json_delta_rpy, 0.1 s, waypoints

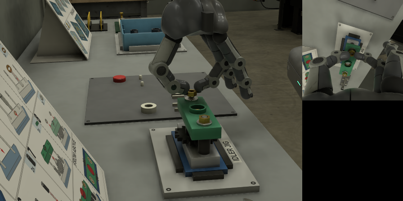R 391 253 972, 0 0 -100, -90 -43 0, 9, tips 0 -19 158, 30 94 176, 0 14 160, -30 95 176. Camera 372 994 1231, 12 -93 -35, -99 -12 -2

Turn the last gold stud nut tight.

{"arm": {"position": {"x": 1.0, "y": -1.0, "z": 0.2}, "rotation": {"roll": 0.0, "pitch": 0.0, "yaw": 1.6}, "grip": 0.04, "thumb": {"thumb_x": 0.0, "thumb_y": -1.0, "thumb_z": 0.0}, "index": {"index_x": 0.0, "index_y": 1.0, "index_z": 0.0}, "middle": {"middle_x": 0.0, "middle_y": -1.0, "middle_z": 0.0}, "ring": {"ring_x": 0.0, "ring_y": -0.4, "ring_z": 0.2}}}
